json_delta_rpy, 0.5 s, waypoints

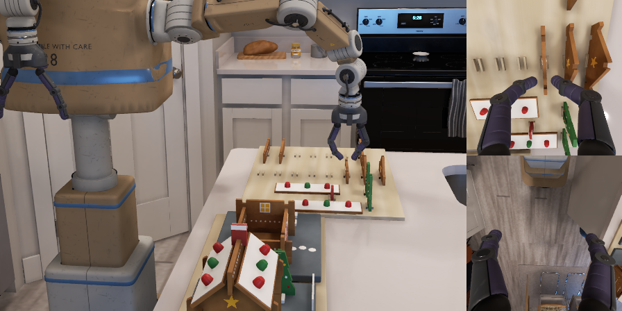R 347 7 290, 0 0 -100, 0 100 0, 126, tips 0 -74 146, 0 74 147. L -65 701 80, -14 0 -99, 1 100 0, 20, tips 0 19 146, 0 -18 146. Base. Camera 1589 616 604, -94 -13 -30, -13 99 -2

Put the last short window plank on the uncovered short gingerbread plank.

{"right": {"position": {"x": 0.0, "y": 0.1, "z": 0.0}, "rotation": {"roll": 0.1, "pitch": -0.1, "yaw": 0.0}}, "left": {"position": {"x": 1.6, "y": 0.6, "z": -38.6}, "rotation": {"roll": 0.1, "pitch": 0.0, "yaw": -0.2}, "thumb": {"thumb_x": 0.0, "thumb_y": -0.1, "thumb_z": -0.5}, "index": {"index_x": 0.0, "index_y": -0.5, "index_z": 0.0}}}
